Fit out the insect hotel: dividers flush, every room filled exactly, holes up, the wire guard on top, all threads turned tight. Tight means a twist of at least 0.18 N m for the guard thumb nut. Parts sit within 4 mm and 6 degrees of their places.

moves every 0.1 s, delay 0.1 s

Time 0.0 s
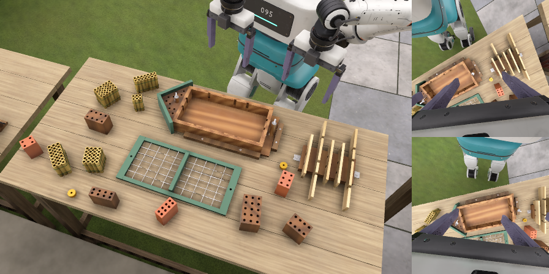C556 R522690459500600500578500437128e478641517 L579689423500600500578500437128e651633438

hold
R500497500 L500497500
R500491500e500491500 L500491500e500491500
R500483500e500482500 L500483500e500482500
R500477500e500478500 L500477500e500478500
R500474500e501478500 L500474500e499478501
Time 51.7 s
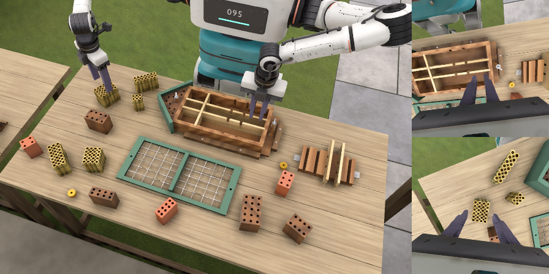C556 R410731463500600500570500428074e401666537 L553725420498600501595502469021e628632421

L556501473e558542524
L555501473e550540529
L555500472e540535531
L555501472e532531531
L555501473499500498500
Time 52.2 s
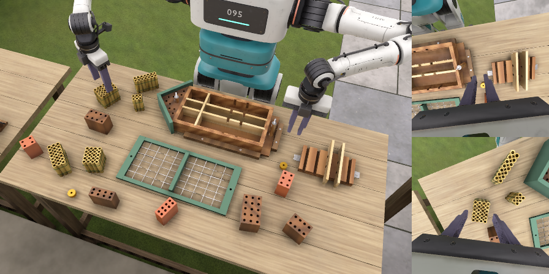C556 R410731463500600500570500428074e401666537 L583725406498600501595502469021e654654438

L555502473
L548510476
L537519481
L522523489
L509521495
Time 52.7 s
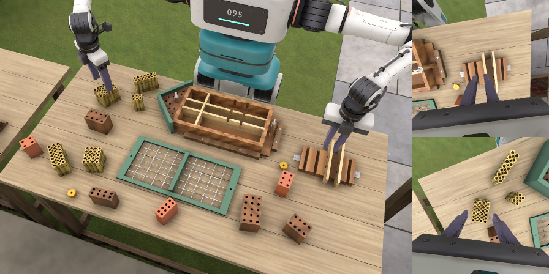C556 R410731463500600500570500428074e401666537 L608731395499600501595501469021e661663448

L503512499
L501504500
hold
hold
L499507499
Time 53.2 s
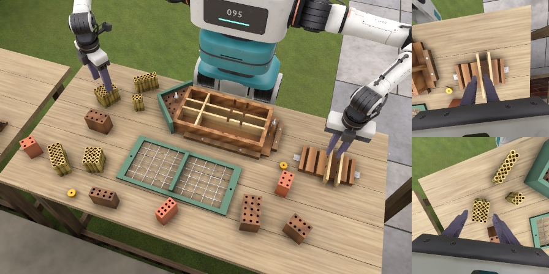C556 R410731463500600500570500428074e401666537 L609735394500600500595500469021e661664448

L500515499
L500519499
L500519500
L500518500
L500516500499500500479
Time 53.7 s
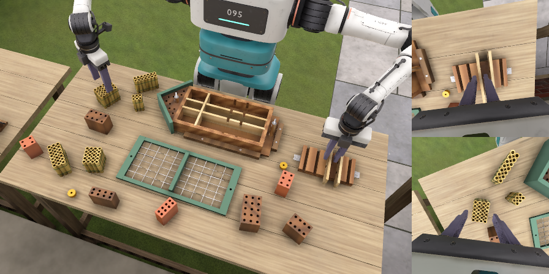C556 R410731463500600500570500428074e401666537 L609744394500600501595500469021e661664447

L500509500
L500503500
hold
hold
hold
hold
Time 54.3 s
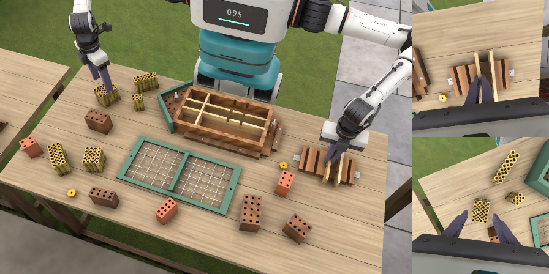C556 R409731463500600500570500428074e401666537 L609747394500600500595500469007e661664447

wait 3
L500490500
L500478500
L499465500
L498455501
L490449505
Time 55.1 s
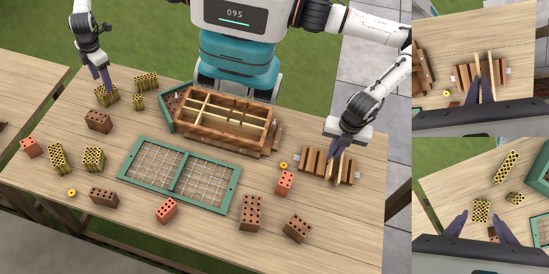C556 R410731463500600500570500428074e401666537 L609736394500600499595500469007e661664448

L480450510
L467464518
L455480524
L449492527e482477475
L447498528
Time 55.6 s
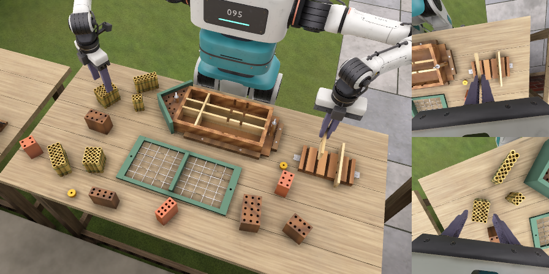C556 R410731463500600500570500428074e401666537 L592716403501600499595499469007e655654439

L446500528
L446501529
L446502529e459474469
L446501528e453473471
L446501528e447477473
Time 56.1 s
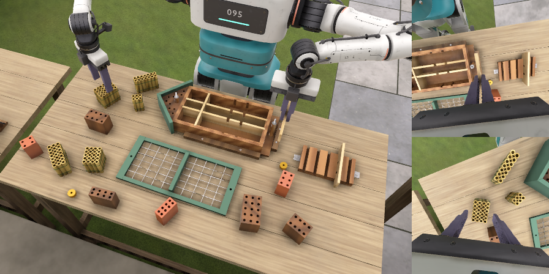C556 R410731463500600500570501428074e401666537 L563716418501600499595498469007e633640421

L446501529e442481476
L446502528e439482482
L448505527
L457513522
L468520517
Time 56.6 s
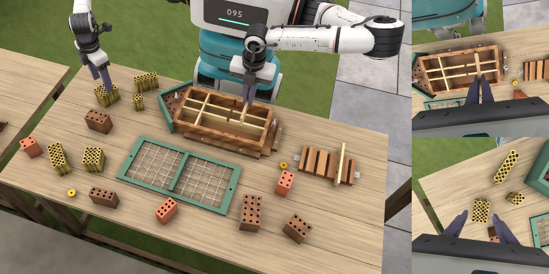C556 R409731463500600500570501428074e401666537 L534717433502600499595498469007e600632411

L480527510
L488530505
L494527503
L498521501
L500512500e498503498
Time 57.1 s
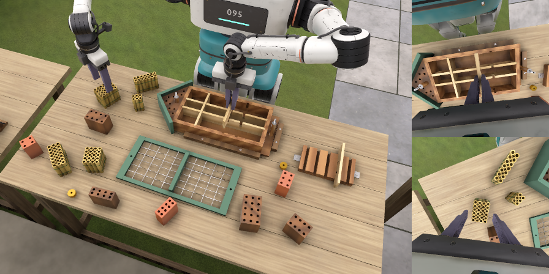C556 R409731463500600500570500428074e401666537 L526731437500600500595499469007e590638408

L500504500e500499500
Le501499500
hold
hold
L499502499
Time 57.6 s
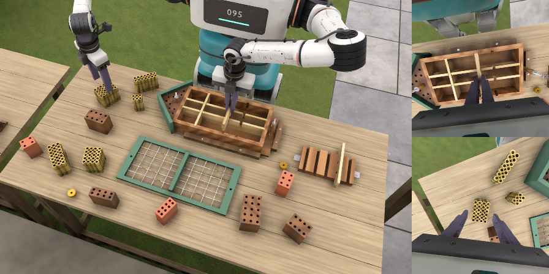C556 R410731463500600500570500428074e401666537 L526733437500600500595500469007e589638408

L498504499
L499504500
L499504500500499501500
hold
L500501501
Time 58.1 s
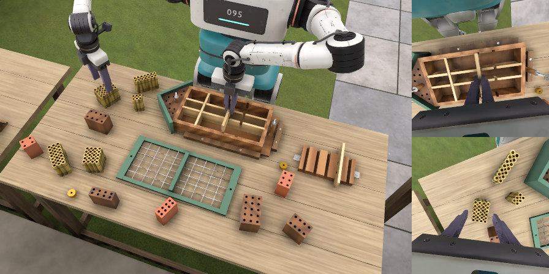C556 R410731463500600500570500428074e401666537 L525735437499600500595500470007e589639407

L501501502
hold
hold
L500501500
hold
L500502499
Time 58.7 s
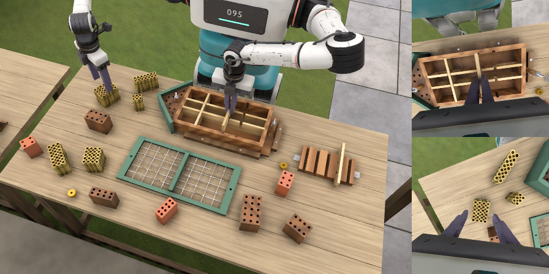C556 R410731463500600500570500428074e401666537 L526736437499600500595500470007e589640407

L500504499
L500505500
L500505500
L500505500
L500505500
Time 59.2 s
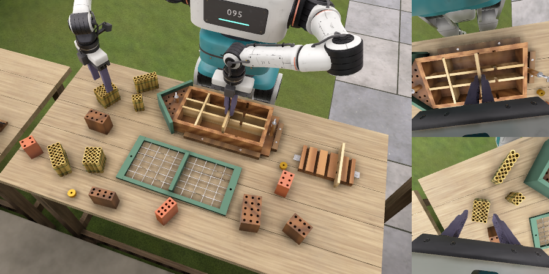C556 R410731463500600500570500428074e401666537 L526738437499600500595500470007e588641407

L500506500
L500506500
L500505500
hold
hold
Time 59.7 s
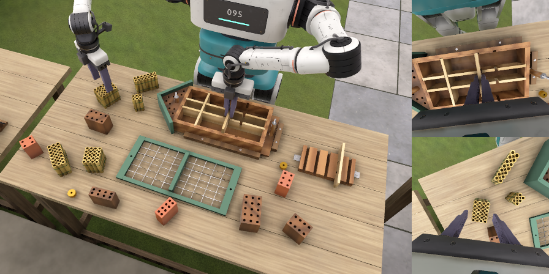C556 R410731463500600500570500428074e401666537 L526740437499600500595500470007e587642406

L500503500
L500502500
hold
L501501500
L502501499
L502501499500501499500
L502501499
L501501500500500500500
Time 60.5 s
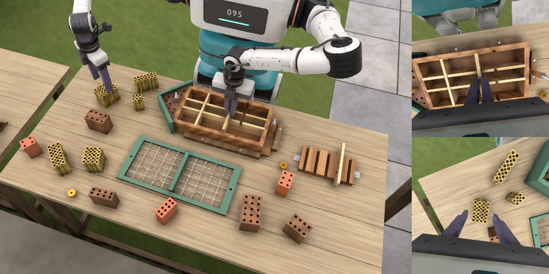C556 R410731463500600500570500428074e401666537 L526740437500600500595500469007e588642406

L502501500
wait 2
L501501500
hold
L500501500
hold
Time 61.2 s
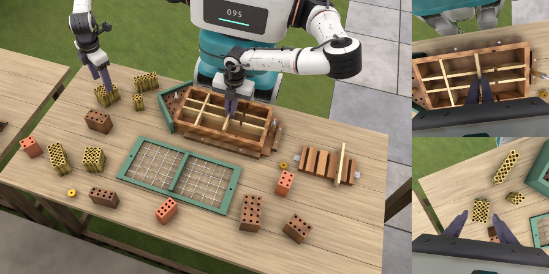C556 R409731463500600500570500428074e401666537 L526741437499600500595500469007e588643406

hold
hold
L500501500
L500502501
L500503501
hold
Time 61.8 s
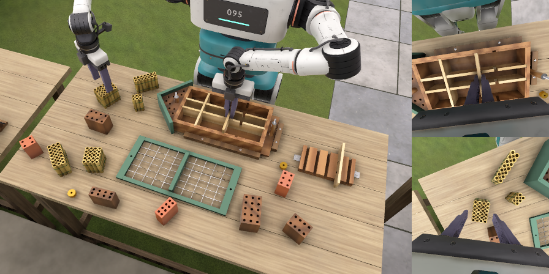C556 R410731463500600500570500428074e401666537 L526742437500600500595500469007e587643406

L500501500
L499502498
hold
L499501499499500500500
L499502500
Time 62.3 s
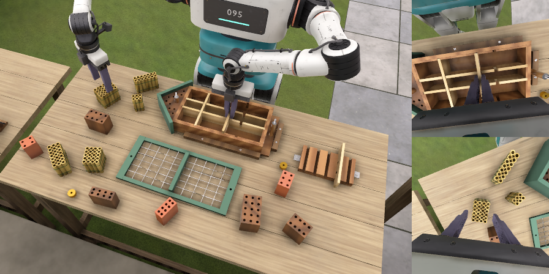C556 R410731463500600500570500428074e401666537 L526742437500600500595500469007e587644406

L500504500
L500505500
L500505500
L500506500
L500506500
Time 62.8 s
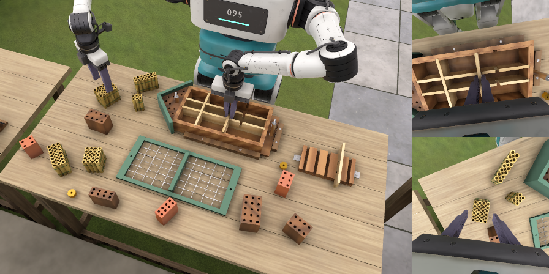C556 R410731463500600500570500428074e401666537 L526745437500600499595500469007e586645406

L500505500500500500514
L500503500
hold
hold
hold
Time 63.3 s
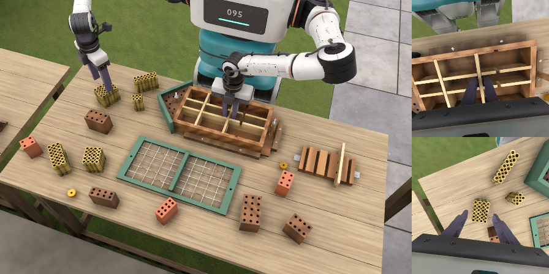C556 R410731463500600500570500428074e401666537 L526747437500600499595500469021e586646405

hold
hold
hold
hold
L500490500
L500478500
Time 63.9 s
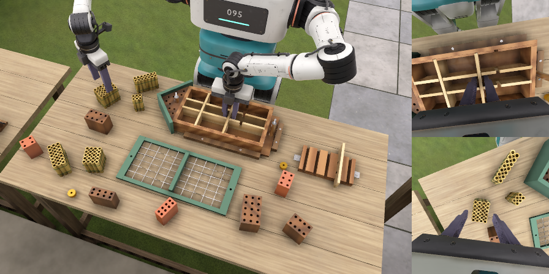C556 R409731463500600500570500428074e401666537 L526745437500600499595500469021e586645406

L502465499
L507457496e521475508
L523463488
L539475479
L549487474
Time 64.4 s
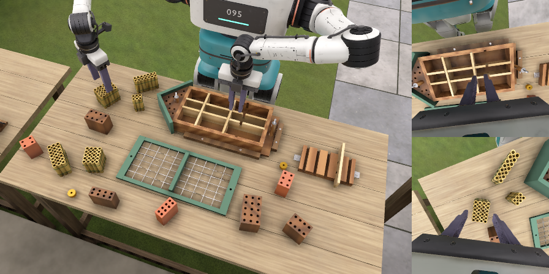C556 R409731463500600500570500428074e401666537 L536726431499600499595500469021e604636410

L552496472
L553501471e563514521
L554501470e559516527
L554501471e554519531
L554501471
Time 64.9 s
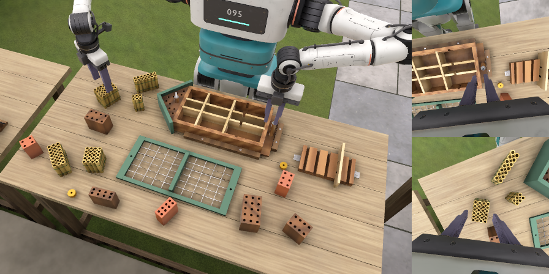C556 R410731463500600500570500428074e401666537 L565725416499600500595501469021e639645424

L554501470
L554501470
L554501470
L554501470
L554501470
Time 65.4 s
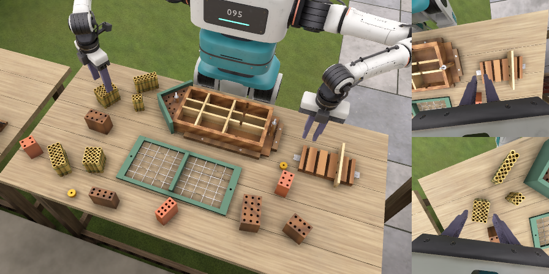C556 R410731463500600500570500428074e401666537 L594725400499600500595501469021e658659442

L553503471500499498500
L547511475
L537519480
L522523488
L509521495
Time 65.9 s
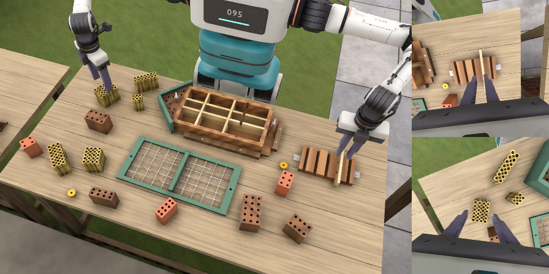C556 R410731463500600500570500428074e401666537 L616732389499600500595501470021e662664449

L502513499
hold
hold
hold
L500508499
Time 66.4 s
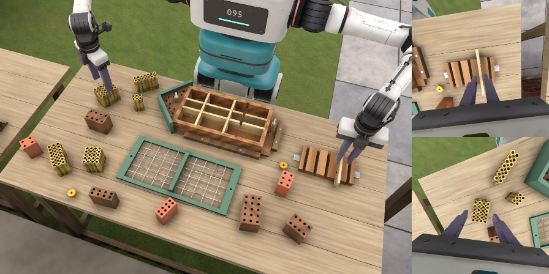C556 R410731463500600500570500428074e401666537 L617735389500600500595500470021e662664449

L500516499500501500500
L500519499
L500519500
L500518500
L500516500500500500479
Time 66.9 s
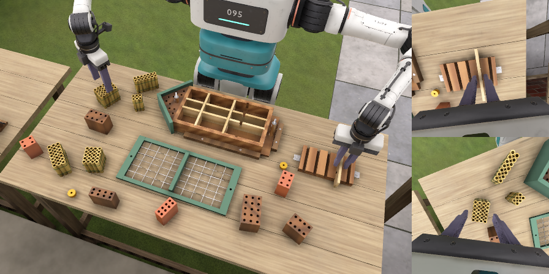C556 R410731463500600500570500428074e401666537 L617745389500600500595500469021e661665448

L500509500
hold
L500500500
hold
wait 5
L500489500
